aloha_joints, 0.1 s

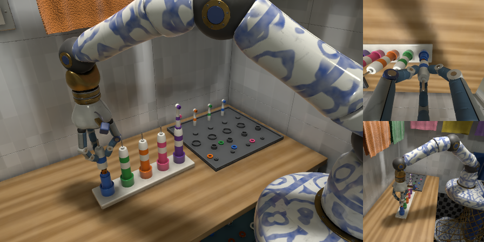R joints -40 50 -9 66 7 65 -29, 538 335 154, -1 -1 -100, 50 87 -1, 19, tips 0 -18 146, 16 9 146, -15 9 145. Torso joints 579. Base. Camera -53 477 567, 72 -48 -50, -56 -83 -2
[-0.698, 0.865, -0.155, 1.155, 0.122, 1.142, -0.503, 0.14, 0.000, -0.018, 0.146, 0.016, 0.009, 0.146, -0.015, 0.009, 0.145, 0.579, 0.000, 0.000, 0.000]

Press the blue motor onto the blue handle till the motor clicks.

[-0.692, 0.879, -0.149, 1.164, 0.127, 1.123, -0.508, 0.03, 0.001, 0.007, 0.131, -0.014, -0.011, 0.123, 0.012, -0.007, 0.125, 0.579, 0.000, 0.000, 0.000]
